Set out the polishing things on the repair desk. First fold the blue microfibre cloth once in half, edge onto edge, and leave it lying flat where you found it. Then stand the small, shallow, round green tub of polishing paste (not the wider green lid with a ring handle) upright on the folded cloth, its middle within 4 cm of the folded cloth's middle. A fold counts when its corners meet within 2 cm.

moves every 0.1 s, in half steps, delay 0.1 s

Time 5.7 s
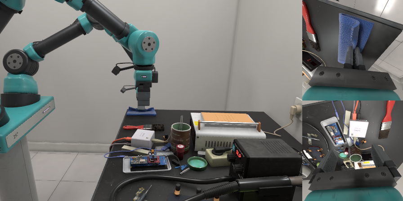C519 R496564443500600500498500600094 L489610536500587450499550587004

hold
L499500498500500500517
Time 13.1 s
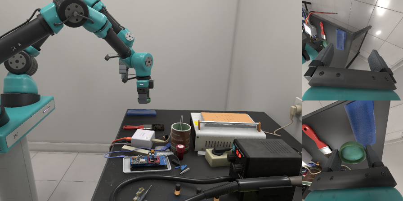C519 R491595524504600499514500599066 L462572574500587450499550587094

R481562542
R488538526
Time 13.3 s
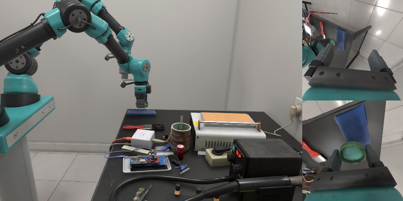C519 R489601528504600499514500599066 L462572575500587450499550587094

R496518511
hold
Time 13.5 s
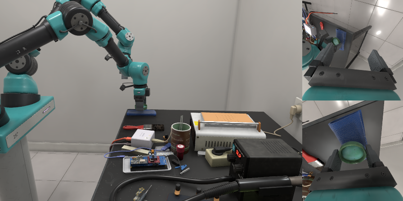C519 R488604530504600499514500599066 L462572574500587450499550587094

hold
hold
R499506498
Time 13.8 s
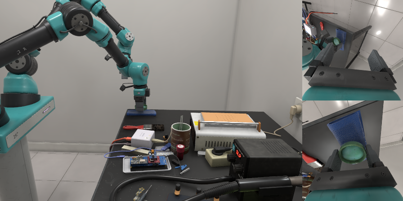C519 R489605531504600499514500599066 L462572574500587450499550587094

R499514498
R500520500
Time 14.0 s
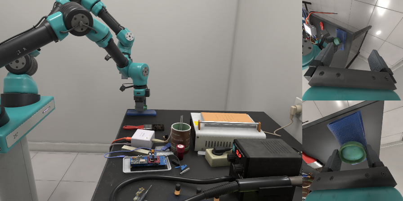C519 R488606530504600499514500599066 L462572574500587450499550587094

R500522500
R500520500
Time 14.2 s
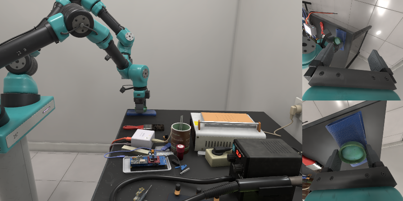C519 R488608530504600499514500599066 L462572574500587450499550587094

R500516500
hold
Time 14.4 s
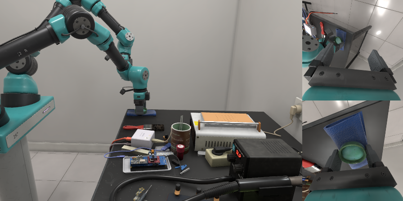C519 R488610530504600499514500599066 L462572574500587450499550587094

hold
R500500500
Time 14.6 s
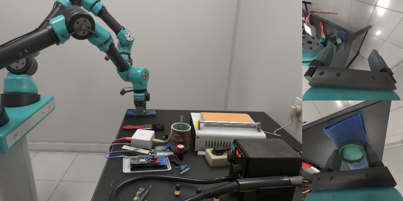C519 R489610530504600499514500599066 L462572574500587450499550587094

hold
R500500500500500500517
hold
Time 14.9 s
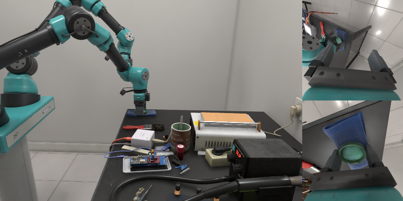C519 R489610530504600499514500599066 L462572574500587450499550587094

hold
hold
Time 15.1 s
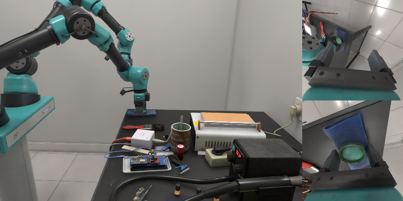C519 R489610530504600499514500599079 L462572574500587450499550587094

R500498500
R500486500
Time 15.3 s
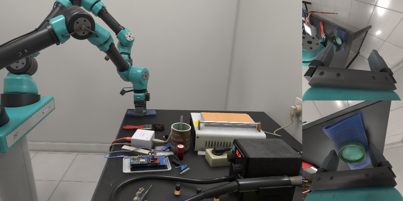C519 R489610530504600499514500599083 L462572574500587450499550587094

R499470498
R495444494
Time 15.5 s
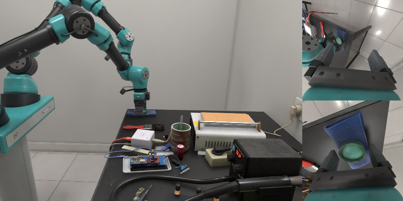C519 R488608530504600499514500599083 L462572574500587450499550587094

R489422483500500500505
R473420465
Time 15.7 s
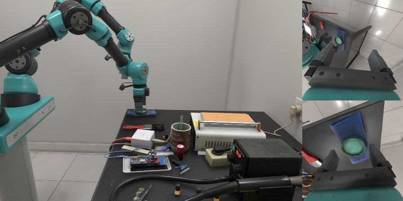C519 R488601529504600500514500599083 L462572574500587450499550587094

R459428448500500500508
R454436439
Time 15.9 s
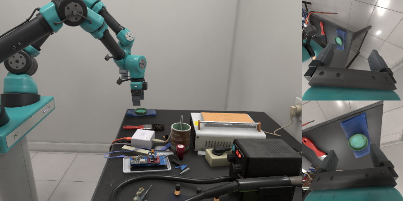C519 R484593525504600500514500599092 L462572574500587450499550587094

R456446441
R466462456
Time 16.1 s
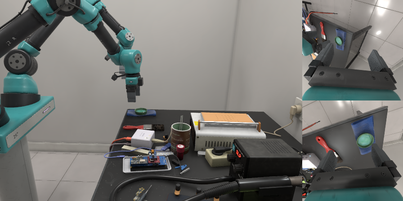C519 R479586518505600500514500599094 L462572574500587450499550587094

R477478472
R488490486
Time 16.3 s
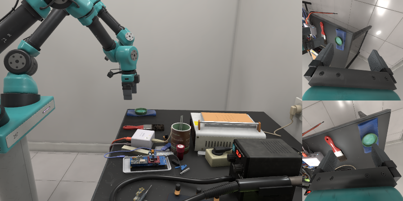C519 R476583514505600500513500599094 L462572575500587450499550587094

hold
hold
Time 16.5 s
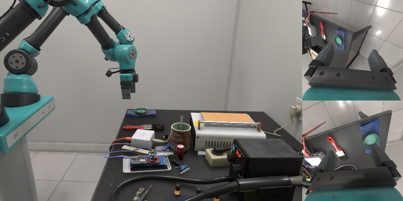C519 R475582513504600500514500599094 L462572574500587450499550587094

hold
hold
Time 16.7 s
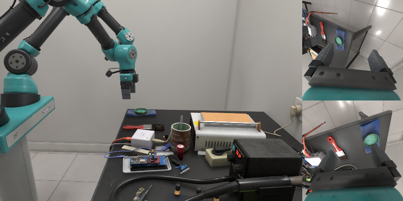C519 R475582513504600500514500599094 L462572574500587450499550587094

hold
hold
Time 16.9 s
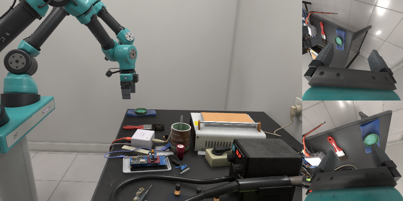C519 R475582513504600500514500599094 L462572574500587450499550587094

hold
hold
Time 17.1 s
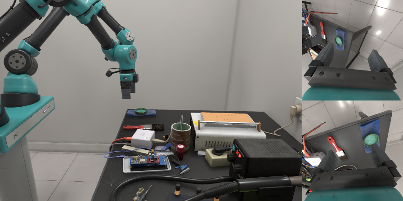C519 R475582513504600500514500599094 L462572574500587450499550587094

hold
hold
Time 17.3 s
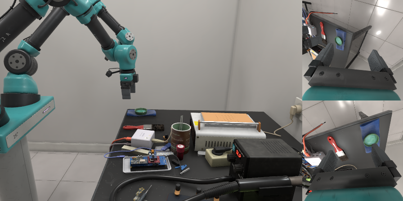C519 R475582513504600500514500599094 L462572574500587450499550587094

done
